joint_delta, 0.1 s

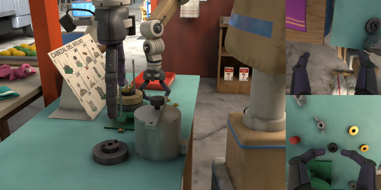R joints 74 49 -120 88 -47 -10 -41, 333 -389 18, 0 0 -100, -98 19 0, 37, tips 0 -28 130, 0 26 130. L joints 121 44 -115 101 -83 21 -126, 392 338 328, 0 0 -100, 0 -100 0, 126, tips 0 75 146, 0 -74 147. Torso joints 601. Base. Camera 323 855 522, 4 -93 -36, -100 -4 -3

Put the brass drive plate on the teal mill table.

R579550521597411501539501t500501500i500501500 L500500500501500500500500
